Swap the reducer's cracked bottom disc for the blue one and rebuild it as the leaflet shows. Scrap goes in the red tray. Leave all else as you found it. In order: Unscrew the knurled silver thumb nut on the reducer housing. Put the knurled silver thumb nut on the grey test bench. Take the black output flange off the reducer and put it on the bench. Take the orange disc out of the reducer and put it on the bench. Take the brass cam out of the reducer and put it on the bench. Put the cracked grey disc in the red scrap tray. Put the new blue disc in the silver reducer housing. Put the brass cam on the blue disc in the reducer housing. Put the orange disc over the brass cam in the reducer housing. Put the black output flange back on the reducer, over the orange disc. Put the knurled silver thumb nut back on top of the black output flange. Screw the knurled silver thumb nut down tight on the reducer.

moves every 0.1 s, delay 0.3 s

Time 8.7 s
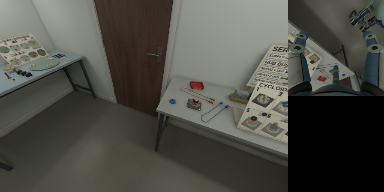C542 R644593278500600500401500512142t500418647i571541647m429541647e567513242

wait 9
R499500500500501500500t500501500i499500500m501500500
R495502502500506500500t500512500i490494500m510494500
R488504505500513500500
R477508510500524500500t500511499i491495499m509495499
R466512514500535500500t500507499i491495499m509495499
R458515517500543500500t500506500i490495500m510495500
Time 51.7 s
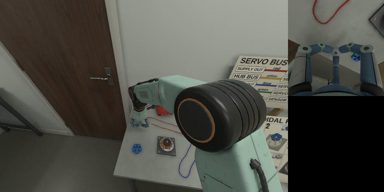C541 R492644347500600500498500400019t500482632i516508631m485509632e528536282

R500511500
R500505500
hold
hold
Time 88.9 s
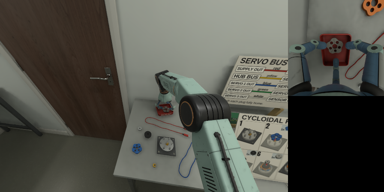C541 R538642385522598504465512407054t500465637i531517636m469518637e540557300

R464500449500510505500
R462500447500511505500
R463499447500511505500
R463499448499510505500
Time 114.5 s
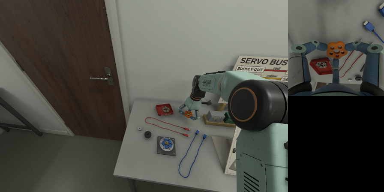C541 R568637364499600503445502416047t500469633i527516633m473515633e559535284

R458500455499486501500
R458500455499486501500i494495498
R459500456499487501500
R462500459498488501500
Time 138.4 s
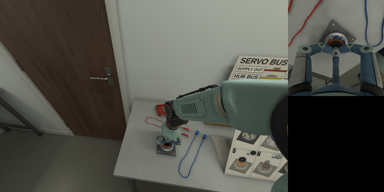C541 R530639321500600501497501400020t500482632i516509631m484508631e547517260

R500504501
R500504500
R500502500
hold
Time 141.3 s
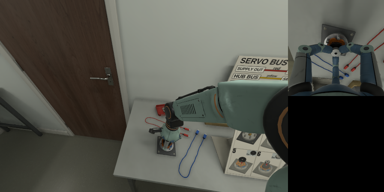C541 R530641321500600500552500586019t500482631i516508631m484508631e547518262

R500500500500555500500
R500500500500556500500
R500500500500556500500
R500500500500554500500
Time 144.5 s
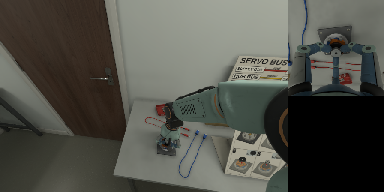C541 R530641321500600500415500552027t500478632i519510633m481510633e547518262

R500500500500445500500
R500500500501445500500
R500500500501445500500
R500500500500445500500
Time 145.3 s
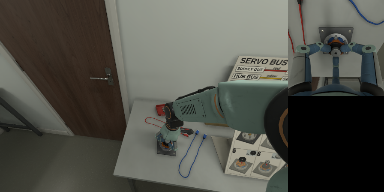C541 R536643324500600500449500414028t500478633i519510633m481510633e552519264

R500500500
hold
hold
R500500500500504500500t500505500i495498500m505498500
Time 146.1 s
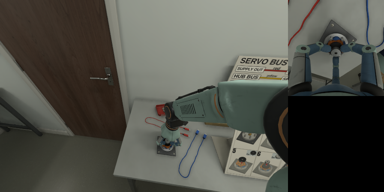C541 R536643324500600500492500400024t500480633i517510633m483510633e552519264

R500500500500552500500t500504497i492496494m507495495
R500500500500556500500t500506496i490496493m508494494
R500500500500555500500i491496494
R500500500500556500500t500505497
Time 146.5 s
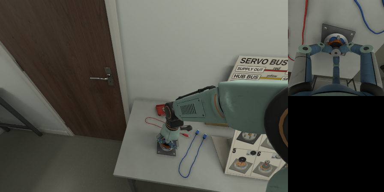C541 R530641321500600500451500413021t500481632i516509633m484510633e547517261

R500500500500556500500
R500499500499556500500m507494495
R500499500499556500500
R500500500500557500500
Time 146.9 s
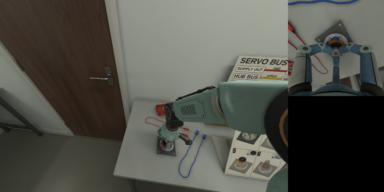C541 R530641321500600501402500478019t500482631i515508632m485509632e547517261

R500500500500556500500
R501499500500555500500
R501499500500555500500
R500500500500556500500
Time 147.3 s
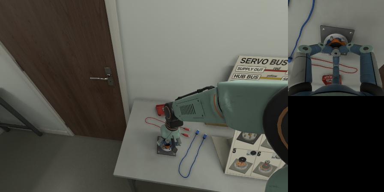C541 R530641321500600500419500559019t500482631i515508632m485509632e547518262

R500500500500556500500
R500499499500556500500
R500499499500555500500
R500500499500557500500
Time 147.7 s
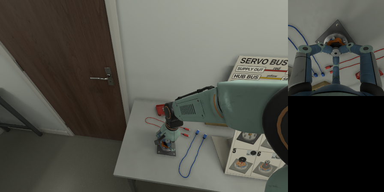C541 R530641321500600500490500599019t500482631i515508632m485509632e547518262

R500500499500555500500
R500499499500556500500
R500499499500556500500
R500500499500556500500
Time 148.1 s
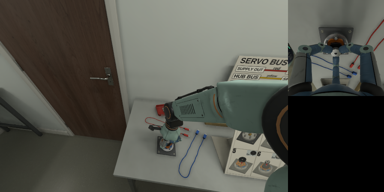C541 R530642321500600500568500574019t500482631i515508632m485509632e547518262

R500500499500556500500
R500499499500555500500
R499499499500554500500
R499500500500544500500
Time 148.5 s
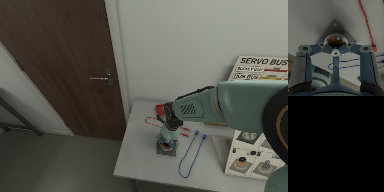C541 R530642321500600500600500498019t500482631i515508632m485509632e547518262

R499500500500532500500
R499499500501517499500
hold
R499500500500501500500
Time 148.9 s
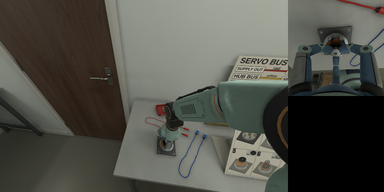C541 R530642321499600500570500428019t500482631i515508632m485509632e547518262

Ri491497495m507493495
hold
R500499500500499500500t500504498i494498496m505495496
R499499500500496500500t500501500i498499499m502499499
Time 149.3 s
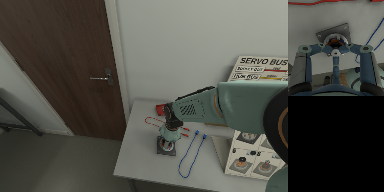C541 R530642321500600501558501418019t500482631i515508632m485509632e547518262

R499500500500490500500t500499500i501500500m500501500
R500500500500479500500t500497500i503501500m498502500
R500500500500467500500
R500500500500456500500
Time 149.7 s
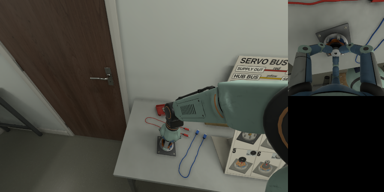C541 R530642321500600500560500420020t500482632i515509632m484508632e547518262

R500500500500448500500
R500500500500445500500
R500500500500444500500i501501500m499501500
R500500500500445500500
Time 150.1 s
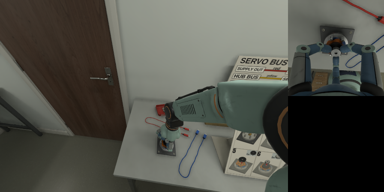C541 R536643324500600500589500455025t500479632i518510632m482510632e552519264

R500500500500444500500t500499501
R500500500500444501500m499500501
R500500500500444501500
R500500500500445500500
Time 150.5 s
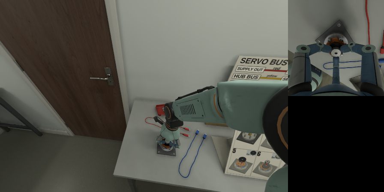C541 R530641321500600500589500546027t500479632i519511632m482511632e547518262

R500500500500445500500
R500500500500445500500
R500500500500444500500
R500500500500445500500
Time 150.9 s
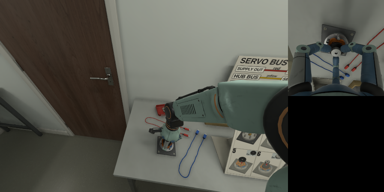C541 R530641321500600500533500594028t500478633i519511632m481511633e547518262

R500500500500445500500
R500500500500445500500
R500500500500445500500
R500500500500445500500
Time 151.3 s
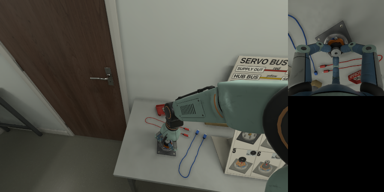C541 R530641321500600500452500588028t500478633i519511632m481511633e547518262

R500500500500444500500
R500500500501445500500
R500500500501445500500
R500500500500444500500
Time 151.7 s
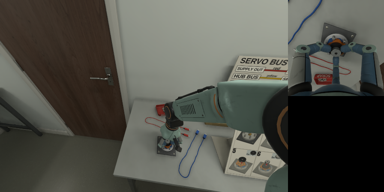C541 R530641321500600500403500523028t500478633i519511632m481511633e547518262

R500500500500445500500
R500500500500444500500
R500500500500446500500
R500500500500456500500
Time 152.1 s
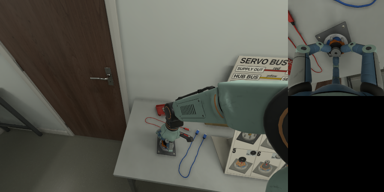C541 R536643324500600500424500435028t500478633i519511632m481511633e552519264

R500500500500469500500
R500500500500483500500
hold
hold
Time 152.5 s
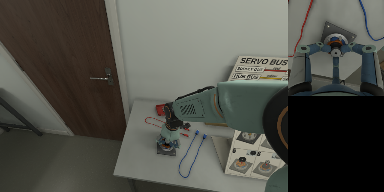C541 R536643324500600500481500402028t500478633i519511632m481511633e552519264

R500500500500504500500t500505500i496498500m505497500
R500500500500509500500
R500500500500521500500t500505500
R500500500500533500500t500500499i499500500m501499499
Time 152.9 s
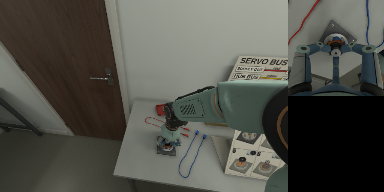C541 R530642321500600500496500400028t500478633i519511632m481511633e547518262

R500500500500545500500t500502498i496498498m504497497
R500500500500552500500t500505496i493496495m508495494
R500500500500555500500t500506496i491495494m509494493
R500500500500555500500
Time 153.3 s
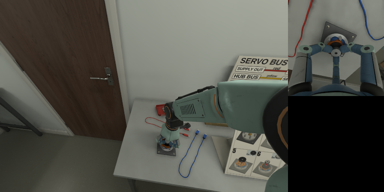C541 R530641321500600500467500406022t500481633i517509633m484510634e547518262

R500500500500556500500m508494495
R500499500500555500500
R500499500500556500500
R500499500500555500500
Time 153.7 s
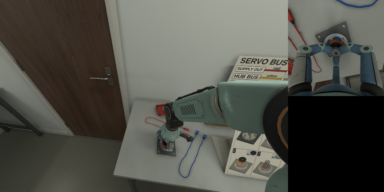C541 R530642321500600500409500459019t500482632i516508632m485509632e547518262

R500499500499556500500
R500500500499556500500
R500500499500556500500
R500499499500556500500
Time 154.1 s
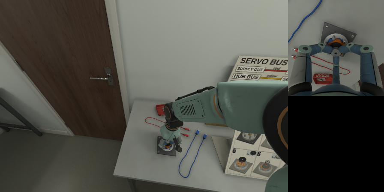C541 R530642321500600501409500541019t500482632i515508632m485509632e547518262

R500499499500556500500
R500500499500555500500
R500500500500555500500
R500499500500556500500
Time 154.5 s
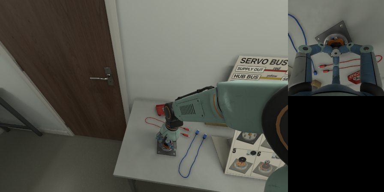C541 R530642321500600500481500598019t500482632i515508632m485509632e547518262

R500499499500556500500
R500500499500556500500
R500500500500556500500
R500499500500556500500
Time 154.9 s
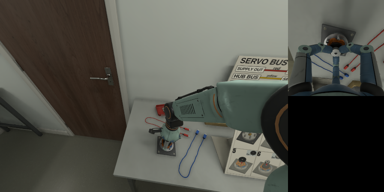C541 R530642321500600500551500586019t500482632i515508632m485509632e547518262

R500499500500555500500
R499500500500555500500
R499500500500556500500t500505498i492497495m507493494
R500499500500555500500
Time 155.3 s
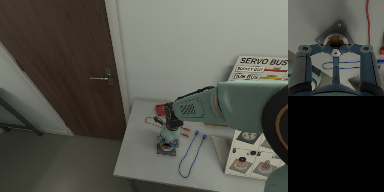C541 R530642321500600500598500519019t500482632i515508632m485509632e547518262

R500499500500544499500
R500500500500532499500
R499500500500518500500
hold
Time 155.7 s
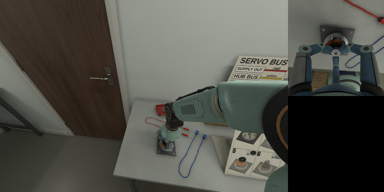C541 R530642321499600500580501440019t500482632i515508632m485508632e547518262

hold
R500499500500496500500t500504498i494497496m506496496
R500499500500490500500t500501499i498499499m502499499
R500500500500479500500t500499500i501500500m499501500
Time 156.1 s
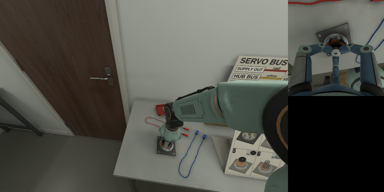C541 R530642321500600500558500418019t500482632i515509632m485508632e547518262

R500500500500467500500t500497500i503501500m498502500
R500500500500456500500t500497500
R500500500500448500500
R500500500500446500500m499500500
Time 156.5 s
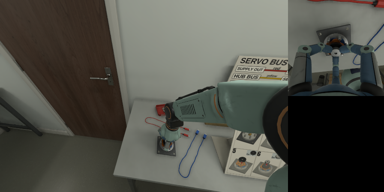C541 R530642321499600500571501429021t500481632i516509632m484508633e547518262

R500500500500445500500m499501500
R500500500500444500500i501501500m499501500
R500500500500444500500i501501501m499501500
R500500500500445500500
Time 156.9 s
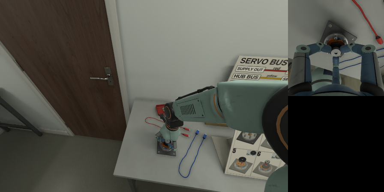C541 R530642321500600500600500496026t500478632i518510632m482510632e547518262

R500500500500445501500
R500500500500445501500
R500500500500444500500
R500500500500445500500
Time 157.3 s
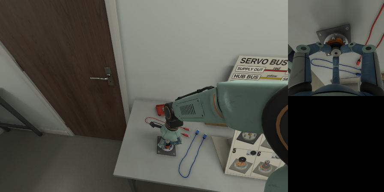C541 R530642321500600500569500572027t500478632i519511632m481511633e547518262

R500500500500445500500
R500500500500446500500
R500500500500445500500
R500500500500444500500
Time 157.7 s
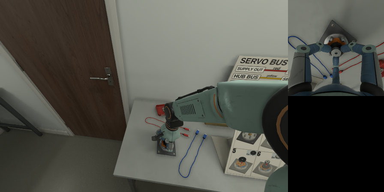C541 R530642321500600500492500600028t500478632i519511633m481511633e547518262

R500500500500444500500
R500500500500445500500
R500500500500445500500
R500500500500444500500
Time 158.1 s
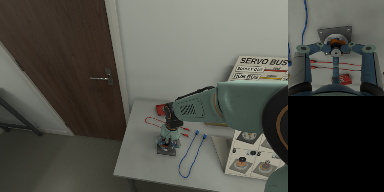C541 R530642321500600500420500561028t500478632i519511633m481511633e547518262

R500500500501446500500
R500500500501445500500
R500500500500444500500
R500500500500443500500
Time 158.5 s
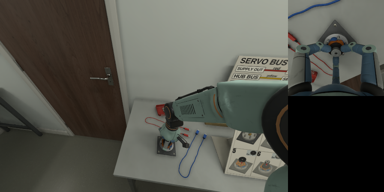C541 R530642321500600500402500481028t500478632i519511633m481511633e547518262

R500500500500447500500
R500500500500456500500
R500500500500468500500
R500500500500483500500
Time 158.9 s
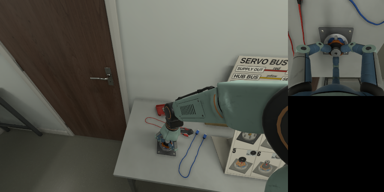C541 R536643324500600500449500414028t500478632i519511633m481511633e552519264

hold
hold
R500500500500504500500t500505500i496498500m504498500
R500500500500509500500
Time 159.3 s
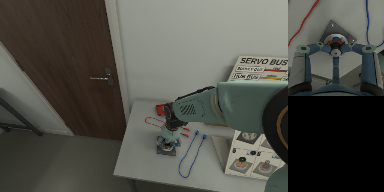C541 R530642321500600500497500400028t500478632i519511633m481511633e547518262

R500500500500521500500t500505500i496497500m504498500
R500500500500533500500t500499500i498499500m500500499
R500500500500544500500t500501498i496498497m503498497
R500500500500552500500t500504497i493497495m507495495
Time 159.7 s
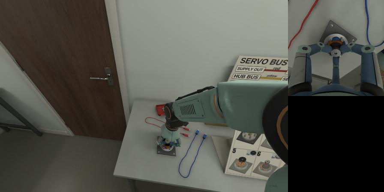C541 R530642321500600500490500400023t500481633i517510633m483510633e547518262

R500500500500555500500t500507496i491496493m509494494
R500500500500555500500t500506497i491496495
R500499500500556500500m508494495
R500499500500556500500
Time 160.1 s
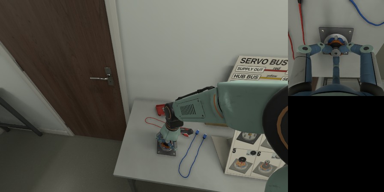C541 R536643324500600500433500426021t500481632i516508632m484510632e552519264

R500499500500556500500
R500500500500556500500
R500500500499555500500
R500499500499555500500
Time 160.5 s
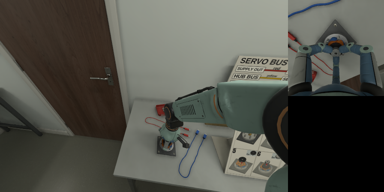C541 R530642321500600501400500500019t500482632i515508632m485509632e547518262

R500499500500555500500
R500500500500556500500
R500500500500555500500
R500499500500555500500
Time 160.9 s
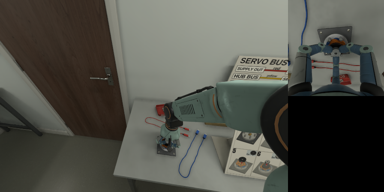C541 R530642321500600500442500582019t500482632i515508632m485509632e547518262

R500499499500556500500
R500500499500556500500
R500500500500555500500
R500499499500555500500
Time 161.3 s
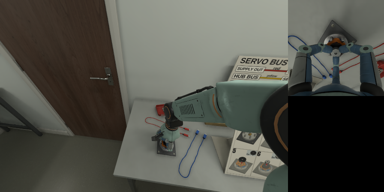C541 R530642321500600500511500599019t500482632i515508632m484509632e547518262

R500499499500555500500
R500500499500555500500
R500500499500556500500
R500500500500556500500i491497494m507494495
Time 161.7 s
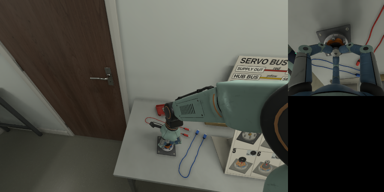C541 R530642321500600500587500549019t500482632i515508632m485509632e547518262

R500500500500556500500
R500499499500554499500
R500499499500544499500
R499500500500532500500
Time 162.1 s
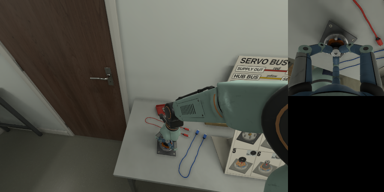C541 R530642321499600500597501477019t500482632i515508632m485509632e547518262

R499499500500518500500
R499499500500506500500
hold
hold
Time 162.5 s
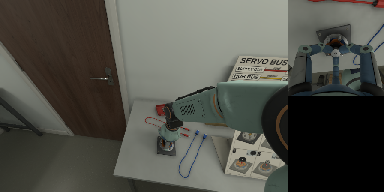C541 R530642321500600500560500420019t500482632i515509632m484508632e547518262

R500499500500496500500t500503499i496498498m504497498
R500500500500490500500t500501500i499500500m501500500
R499500500501479500500t500498500i502501500m498501500
R499500500501467500500t500497500i503501500m498502500
